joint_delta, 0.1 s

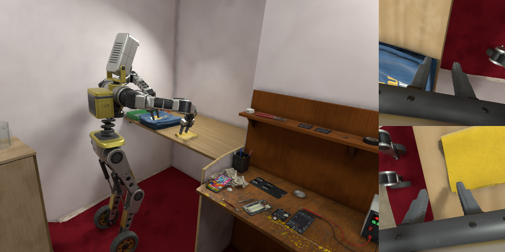R joints 85 43 -103 86 106 -62 -60, 485 -166 896, -4 34 -94, 99 12 0, 50. L joints 104 29 -112 122 77 -71 9, 385 74 961, 26 0 -97, -96 -6 -26, 36. Torso joints 444. Base. Camera -528 -1419 1492, 61 72 -32, 77 -63 6

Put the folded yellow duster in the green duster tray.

R500446500424520494475495 L485409486503418460642503 T499 B500500500
